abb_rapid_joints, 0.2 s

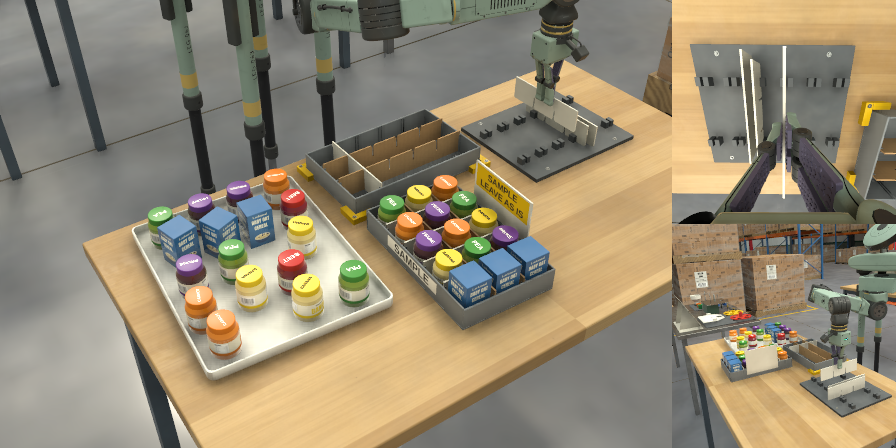R joints 33 109 -90 87 -71 91 73, 767 120 116, 1 0 -100, -31 -95 0, 2. Torso joints 603. Base. Camera 1416 -1319 1009, -52 58 -63, 77 64 -4
MoveAbsJ [32.8,109.5,-89.7,87.3,-71.0,91.0,72.8], vmax, fine, tool0;
g_MoveTo 2.0;
Set_torso [603.4];
Set_base [0.0,0.0,0.0];

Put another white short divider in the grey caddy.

MoveAbsJ [40.6,111.1,-86.6,93.7,-69.0,91.7,72.1], vmax, fine, tool0;
g_MoveTo 0.0;
Set_base [-0.2,0.0,0.0];
